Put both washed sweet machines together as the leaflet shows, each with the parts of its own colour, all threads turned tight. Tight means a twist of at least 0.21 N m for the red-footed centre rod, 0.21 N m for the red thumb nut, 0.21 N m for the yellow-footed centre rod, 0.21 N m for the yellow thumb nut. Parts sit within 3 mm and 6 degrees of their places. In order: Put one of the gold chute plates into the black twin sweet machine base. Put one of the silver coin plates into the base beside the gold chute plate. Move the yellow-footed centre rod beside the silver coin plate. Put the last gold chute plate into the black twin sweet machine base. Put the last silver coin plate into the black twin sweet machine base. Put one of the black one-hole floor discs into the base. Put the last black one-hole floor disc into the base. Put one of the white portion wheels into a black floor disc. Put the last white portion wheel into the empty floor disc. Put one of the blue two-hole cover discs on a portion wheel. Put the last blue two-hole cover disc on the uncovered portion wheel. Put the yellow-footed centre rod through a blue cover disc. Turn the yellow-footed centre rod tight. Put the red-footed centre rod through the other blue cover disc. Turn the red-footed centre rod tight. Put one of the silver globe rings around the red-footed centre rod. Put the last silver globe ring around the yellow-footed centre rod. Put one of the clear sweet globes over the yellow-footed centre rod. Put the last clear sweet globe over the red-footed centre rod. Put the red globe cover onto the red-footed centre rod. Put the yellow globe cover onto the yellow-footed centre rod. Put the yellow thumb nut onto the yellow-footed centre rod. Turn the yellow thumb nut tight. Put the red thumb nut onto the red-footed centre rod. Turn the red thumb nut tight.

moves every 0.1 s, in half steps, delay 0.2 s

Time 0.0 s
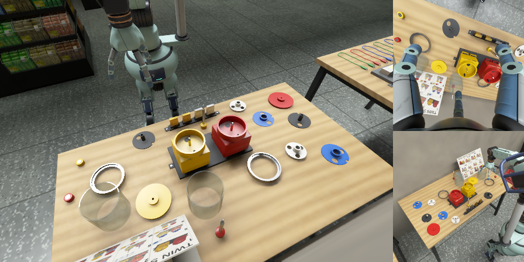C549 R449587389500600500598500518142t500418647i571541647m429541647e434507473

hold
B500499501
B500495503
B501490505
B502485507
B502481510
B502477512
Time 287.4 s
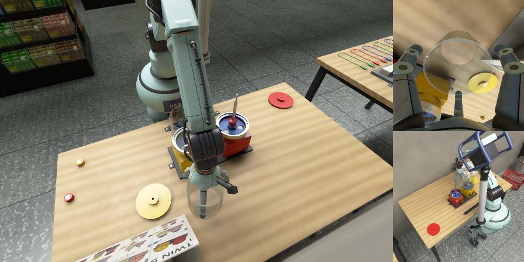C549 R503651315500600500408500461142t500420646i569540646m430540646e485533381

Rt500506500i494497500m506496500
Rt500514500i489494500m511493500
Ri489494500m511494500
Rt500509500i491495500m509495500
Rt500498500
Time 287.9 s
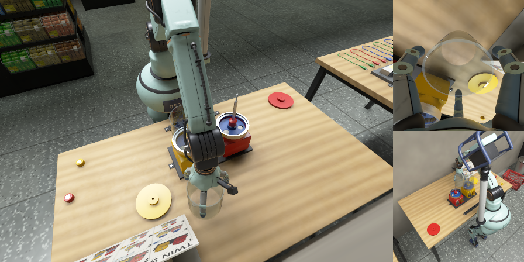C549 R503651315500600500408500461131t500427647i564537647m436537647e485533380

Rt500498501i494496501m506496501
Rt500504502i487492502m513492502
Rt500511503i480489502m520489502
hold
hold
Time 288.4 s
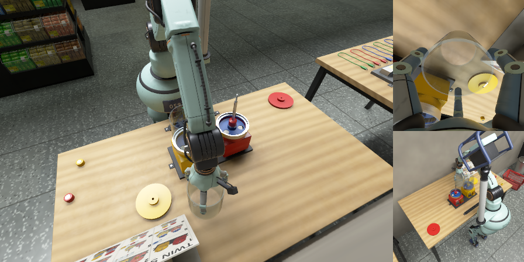C549 R503651315500600500408500461119t500430647i558532646m442532647e485533380

hold
R500488500
R501472502
R506444507
R512422511
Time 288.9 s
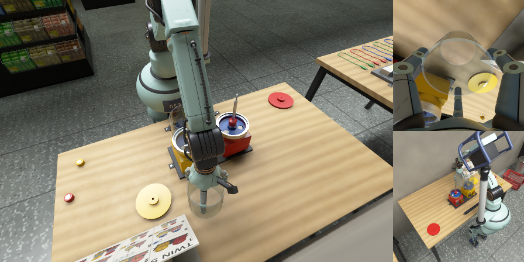C549 R503649315500600500408500461118t500431648i557532647m443532647e485533381

R519404522
R525398530
R532394539
R536400546
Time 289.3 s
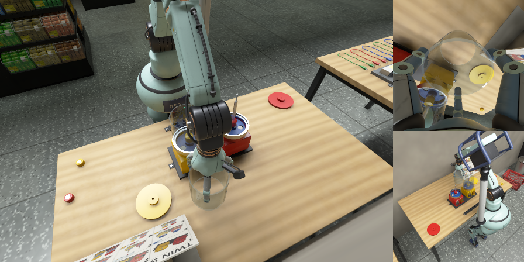C549 R506631319500600499408500461117t500431648i557532647m443532647e484524388

R538400552
R539404555
R537406558
R536406560
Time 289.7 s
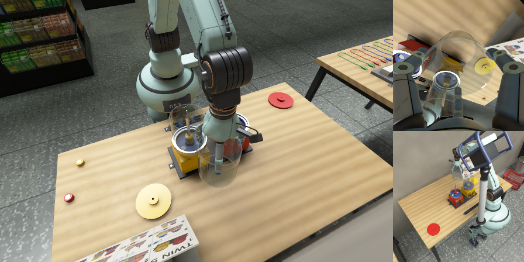C549 R514609329500600499408500461117t500431648i557532647m443532647e484512401

R535410563
R536410569
R536414573
R533418578
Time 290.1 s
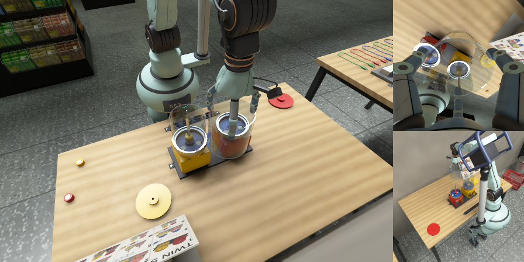C549 R522589343500600499408500461117t500431648i557532647m443532647e483503415

R531430585
R528448592502500501500
R526486599
R521530594
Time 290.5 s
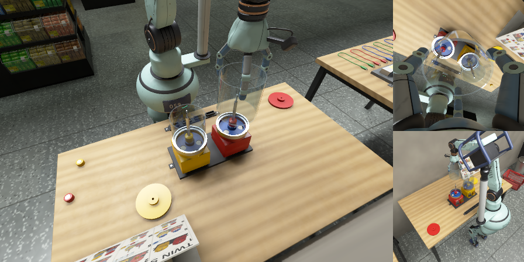C549 R528574358500600499408500461117t500431648i557532647m443532647e479497429

R513570573
R508596548
R504610528
R501612518
